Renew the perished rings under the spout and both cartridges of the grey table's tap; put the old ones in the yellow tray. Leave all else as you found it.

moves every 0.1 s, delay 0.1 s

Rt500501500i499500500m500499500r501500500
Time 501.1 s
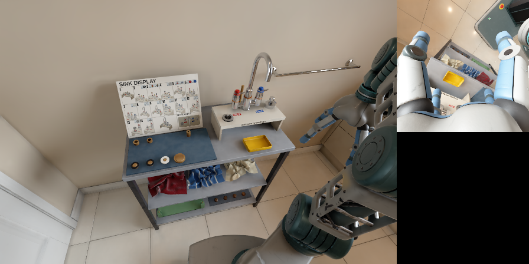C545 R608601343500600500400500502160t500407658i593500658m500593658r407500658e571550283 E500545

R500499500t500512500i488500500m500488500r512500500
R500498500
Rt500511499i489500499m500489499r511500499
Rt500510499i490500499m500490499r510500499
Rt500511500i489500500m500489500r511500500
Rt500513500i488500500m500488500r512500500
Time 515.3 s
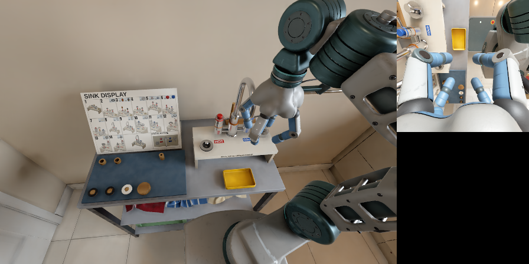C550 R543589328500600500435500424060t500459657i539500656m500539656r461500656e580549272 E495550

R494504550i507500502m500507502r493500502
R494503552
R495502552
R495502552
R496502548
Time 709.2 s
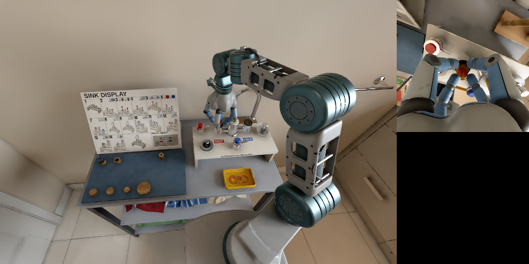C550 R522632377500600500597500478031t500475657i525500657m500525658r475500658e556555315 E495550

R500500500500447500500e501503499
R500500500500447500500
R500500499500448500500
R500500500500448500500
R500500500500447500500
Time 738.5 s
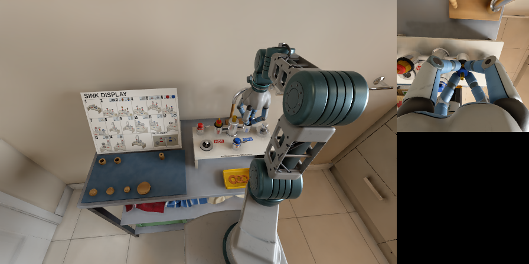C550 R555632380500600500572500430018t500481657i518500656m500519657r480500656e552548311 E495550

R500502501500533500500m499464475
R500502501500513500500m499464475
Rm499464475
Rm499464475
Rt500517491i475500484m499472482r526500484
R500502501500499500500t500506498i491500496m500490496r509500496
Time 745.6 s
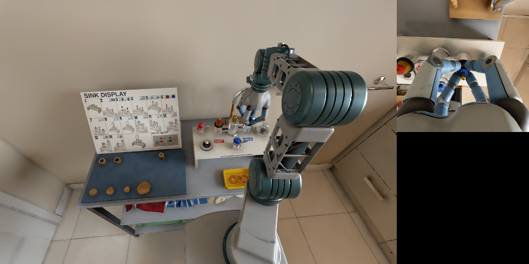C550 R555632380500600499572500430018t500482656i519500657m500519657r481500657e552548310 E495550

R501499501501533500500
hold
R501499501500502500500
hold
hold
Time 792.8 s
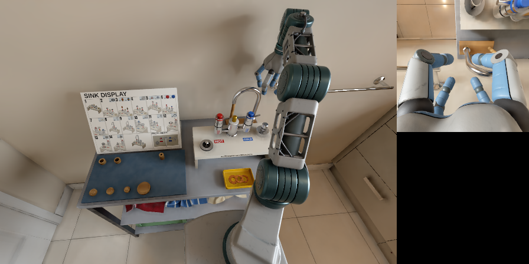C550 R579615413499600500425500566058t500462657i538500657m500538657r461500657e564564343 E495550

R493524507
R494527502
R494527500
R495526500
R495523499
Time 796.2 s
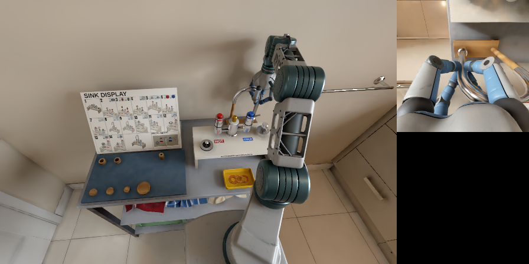C550 R574636416500600500425500566014t500482655i516500657m500516655r483500657e563565345 E495550

Rt500524485
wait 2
R500494500
R500487500
R500480499
R499475499
R498469499
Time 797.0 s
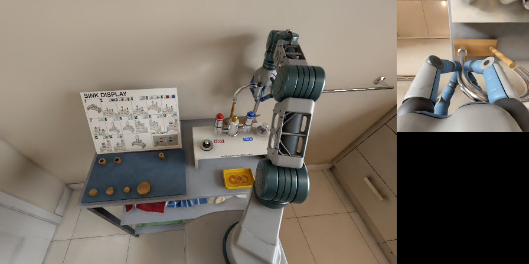C550 R574630416500600500425500566014t500482655i516500657m500516655r483500657e563565345 E495550

R496465497500499500500
R489463492500496500500e485491496
R481463486500493500500e478486491
R470466480500490500500e478483483
R465468475499488500500e482483477
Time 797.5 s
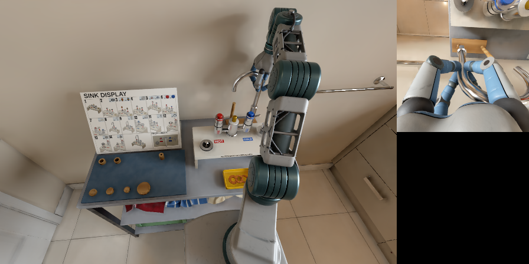C550 R570614413500600501421500562014t500483655i516500657m500516655r483500657e557561343 E495550

R464469472499488500500
R462470472499488500500
R462470472499488500500
R466471474499488501500
R475477479499486501500i459499468m500466475r540499468
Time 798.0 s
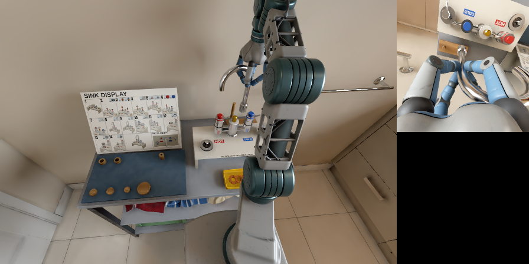C550 R549596398501600501409501541014t500483655i516500657m500516655r483500657e548553330 E495550

R484484485499484501500
R493489490499482500500
R496491492500481500500i459499468r540499469
R497492492500481501500i459499468r540499469
R497492492499481501500i459499468r540499469
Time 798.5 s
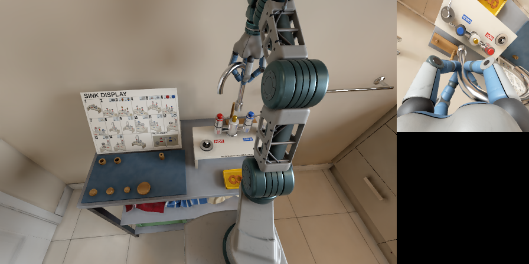C550 R543590392501600500401501515014t500483655i516500657m500516655r483500657e546551325 E495550

R498492493499481500500i459499468r540499469
R498493492500481500500i459499468r540499469
R498494491500481501500i459499468r540499469
R498494490500482501500i459499468r540499469
R497496490499482500500i459498468r540498469
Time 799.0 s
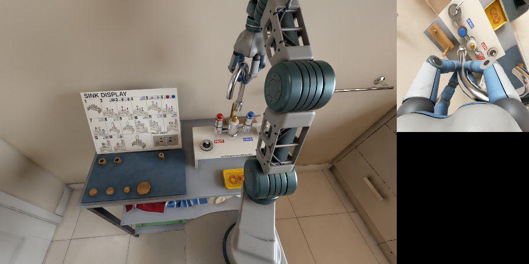C550 R541586387500600500403500476014t500483655i516500657m500516655r483500657e547550322 E495550

R497496490499481500500i459498468r540498469
R498497490500481500500t500523486i459498468r540498469
R498498489500481500500i459498468r540498468
R497498489499482500500i459498468r540498468
R497498489499482501500i459498468r540498468
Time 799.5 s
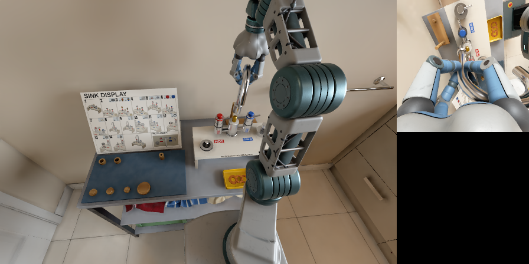C550 R540585382500600500417500444014t500483655i516500657m500516655r483500657e548549317 E495550

R497499490500481501500i459498468r540498468
R498499490500482500500i459498468r540498468
R498499494500489500500i459498468r540498468
R499499498i459498468r540498468
R500499500499500500500i459498468r541498468
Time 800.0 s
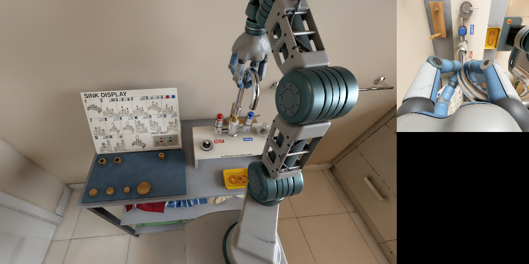C550 R538584378500600500435500424014t500483655i516500657m500516655r483500657e550549313 E495550

Ri459498467r541498468
Ri459498467r540498468
Ri459498468r540498469
R500501498i459498467r540498468
R499503497i459498467r541498468
R499504497i459498467r541498468
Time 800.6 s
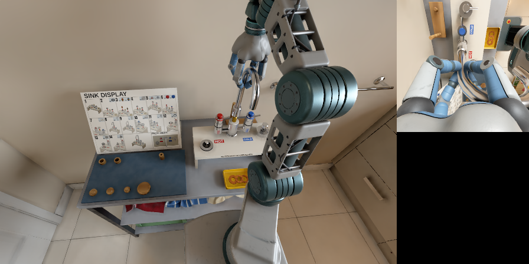C550 R538585378500600500435500424014t500483655i516500657m500516655r483500657e550549313 E495550

R500504499i459498467r540498468
R501504499i459498467r540498468
R500504500i459498467r540498468
Ri459498467r541498468
R500501500i459497467r541497468
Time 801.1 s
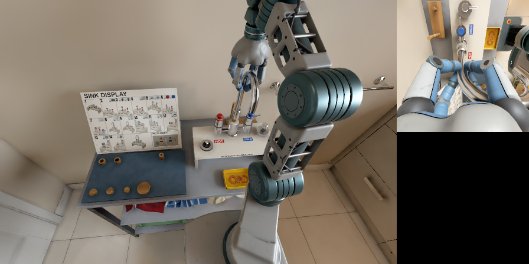C550 R538587377500600500435500424014t500483655i516500657m500516655r483500657e551548311 E495550

Ri459497467r540497468
Ri459497467r540497468
Ri459497467r540497468
R500502500i459497467r541497468
R500506501i459497467r541497468
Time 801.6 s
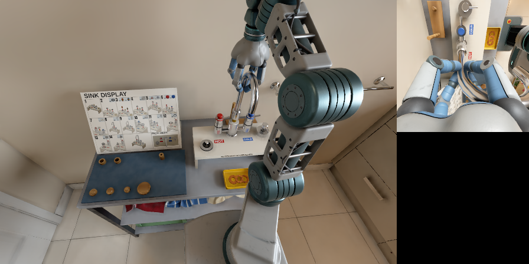C550 R538588377500600500435500424014t500483655i516500657m500516655r483500657e551548311 E495550

R500508502i459497467r540497468
R500507503i459497467r540497468
R500507502i459497467r541497468
R500507502i459497467r541497468
R500506501i459497467r541497468
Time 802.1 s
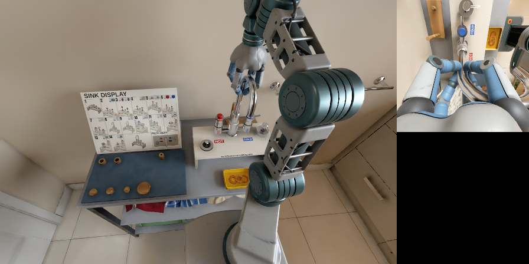C550 R538592378500600499435499424014t500482655i516500657m500516655r483500657e551548311 E495550

R501506500i459497467m500467476r541497468
R501505500i459497467r541497468
R500507500i459497467r541497468
R500509501i459497467r541497468
R500510501i459497467r541497468
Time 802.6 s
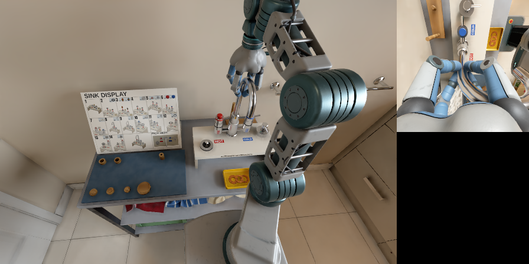C550 R538594378500600500435500424014t500483655i516500657m500516655r483500657e552548311 E495550

R500510501t500524484i460500469m500465473r540500469
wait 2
R500506501
R500502501
R500499501
R500496501
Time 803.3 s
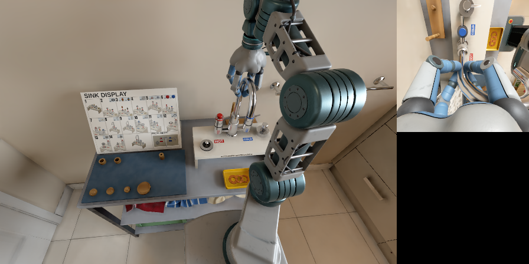C550 R538594378500600500435500424014t500483655i516500657m500515655r483500657e551548311 E495550

hold
R500496501501500500500
hold
hold
R500497501t500513493i477500487m500481488r522500487
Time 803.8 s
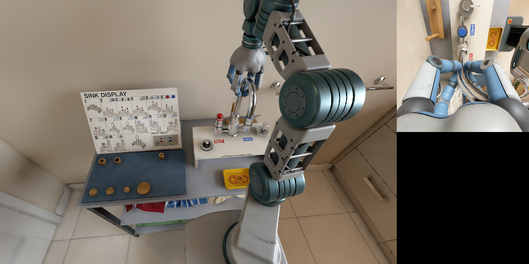C550 R538594378500600499435499424014t500482655i516500657m500516655r483500657e551548311 E495550

Rt500499500i499500500m500499500r499500500
Rt500498500i502500500m500502500r498500500
Rt500496500i504500500m500504500r496500500
Rt500489500i513500499m500511500r487500499
Rt500477501i526500498m500525500r476500499
Rt500482501i522500499m500522501r480500500
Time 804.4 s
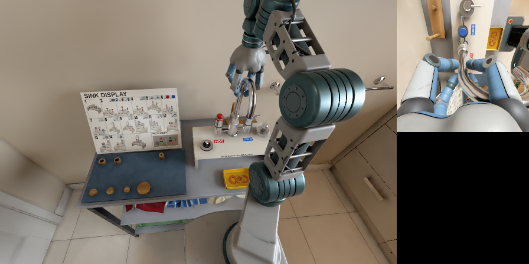C550 R538593378500600500435500424031t500474656i525500657m500524656r475500657e551548311 E495550

Rt500489501i513500500m500514501
Rt500497501m500505501
hold
R501499494
R502496484
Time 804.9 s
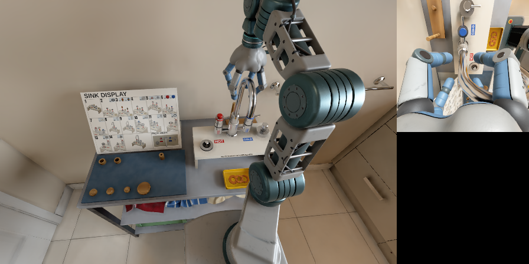C550 R538593378500600500435500424064t500458657i542500657m500542657r459500657e551548311 E495550

R503494474
R503494466
R503496458
R504497450
R505499445
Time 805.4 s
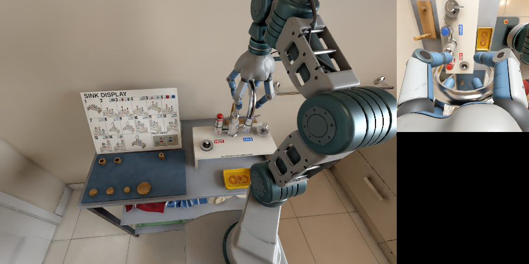C550 R539591361500600501435500424065t500458657i542500657m500542657r458500657e555548297 E495550

R505499444
R506499443
R508500443
R518501449499502500500
R533502461499506500500
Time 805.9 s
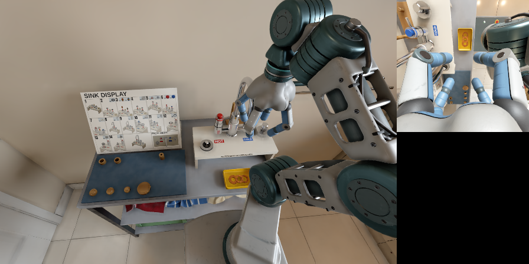C550 R543591332500600501434501425065t500458657i542500657m500542657r458500657e565556273 E495550

R545503472498511500500
R550503480498515500500
R547502485499516500500
R542502488499514499500
R535502491499512499500
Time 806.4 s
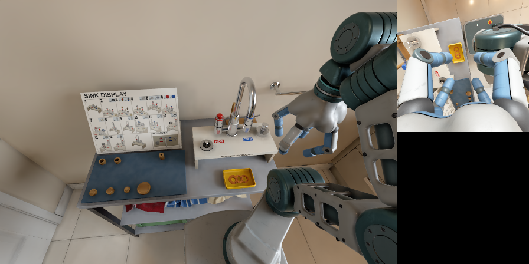C550 R563592320499600500421500439065t500458657i542500657m500542657r458500657e565561256 E495550

R527502493500510499500
R518501495500506499500
R509500498500503499500
R502500500
hold
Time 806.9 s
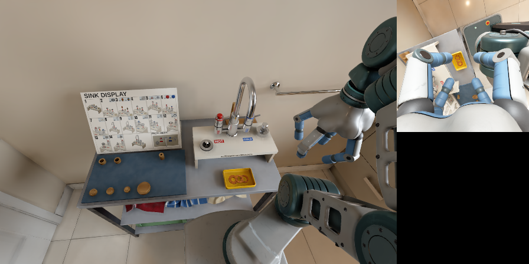C550 R575593316500600500413500451065t500458657i542500657m500542657r458500657e562560253 E495550

R500500500
hold
hold
hold
hold
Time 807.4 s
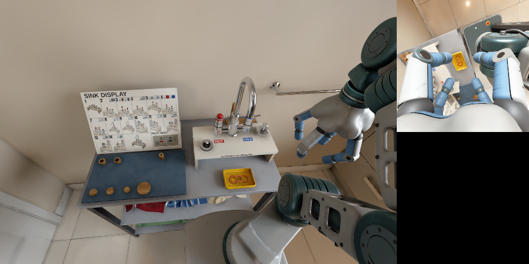C550 R575593316500600500413500451065t500458657i542500657m500542657r458500657e562560253 E495550

hold
hold
hold
hold
hold
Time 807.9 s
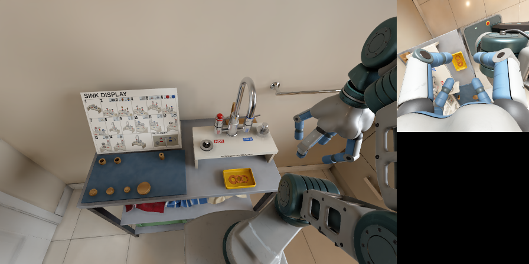C550 R575593316500600500413500451065t500458657i542500657m500542657r458500657e562560253 E495550

done
